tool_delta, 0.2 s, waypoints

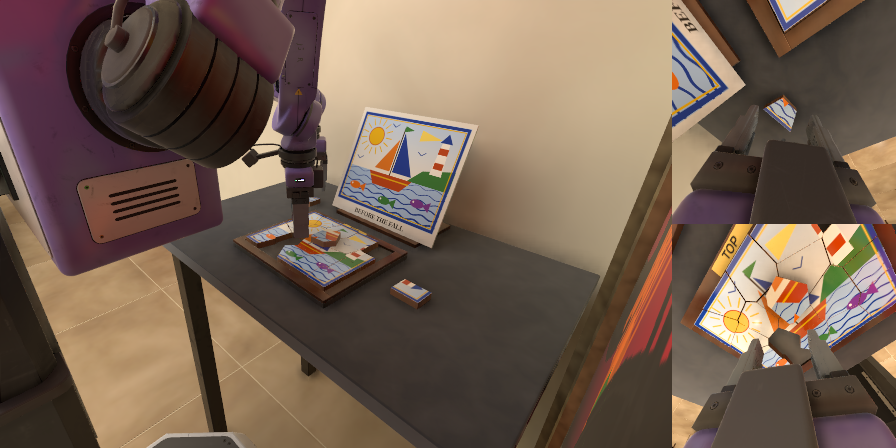R -66 320 655, 0 100 1, 15 1 -99, 65. L -68 326 892, 0 100 0, -100 0 -5, 70. Base. Camera 1179, 1 44 90, 100 -2 0

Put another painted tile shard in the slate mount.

R512505493499500482508 L493496503500500502500 B500500500
